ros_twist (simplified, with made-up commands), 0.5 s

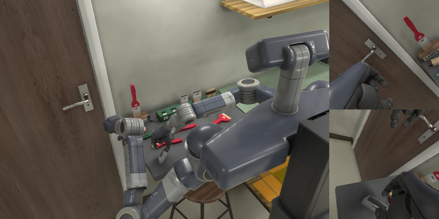R 445 213 68, 0 0 -100, 73 68 0, 16, tips 15 25 124, 15 68 125, 7 43 74, -10 41 66, -21 39 59. L 508 381 180, 33 14 -93, -93 -11 -35, 16, tips 15 -25 124, 15 -69 125, 7 -43 74, -10 -40 66, -21 -39 59. Base. Camera -401 527 959, 74 -30 -60, -42 -90 -7

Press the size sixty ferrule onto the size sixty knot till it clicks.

right_twist: {linear: {x: 0.000, y: 0.000, z: -0.021}, angular: {x: 0.00, y: 0.00, z: 0.00}}
right_gripper: {position: 0.015}
right_thumb: {thumb_x: 0.000, thumb_y: 0.000, thumb_z: 0.000}
right_index: {index_x: 0.000, index_y: 0.000, index_z: 0.000}
right_middle: {middle_x: 0.000, middle_y: 0.000, middle_z: 0.000}
right_ring: {ring_x: 0.000, ring_y: 0.000, ring_z: 0.000}
right_little: {little_x: 0.000, little_y: 0.000, little_z: 0.000}
left_twist: {linear: {x: 0.000, y: 0.000, z: 0.000}, angular: {x: 0.00, y: 0.00, z: 0.00}}
left_gripper: {position: 0.015}
left_thumb: {thumb_x: 0.000, thumb_y: 0.000, thumb_z: 0.000}
left_index: {index_x: 0.000, index_y: 0.000, index_z: 0.000}
left_middle: {middle_x: 0.000, middle_y: 0.000, middle_z: 0.000}
left_ring: {ring_x: 0.000, ring_y: 0.000, ring_z: 0.000}
left_little: {little_x: 0.000, little_y: 0.000, little_z: 0.000}
cmd_vel: {linear: {x: 0.000, y: 0.000}, angular: {z: 0.000}}
